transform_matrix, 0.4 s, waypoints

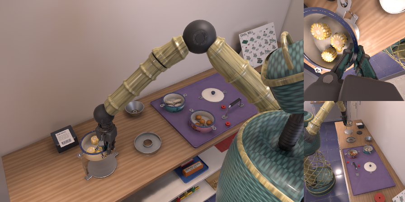R 655 280 184, 8 2 -100, -91 -41 -8, 11. Base. Camera -46 583 1087, 59 -49 -65, -65 -76 -3
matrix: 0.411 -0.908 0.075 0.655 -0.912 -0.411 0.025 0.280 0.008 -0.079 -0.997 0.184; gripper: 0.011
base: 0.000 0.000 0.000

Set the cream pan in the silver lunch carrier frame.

matrix: 0.411 -0.908 0.082 0.655 -0.912 -0.410 0.028 0.280 0.008 -0.086 -0.996 0.115; gripper: 0.000
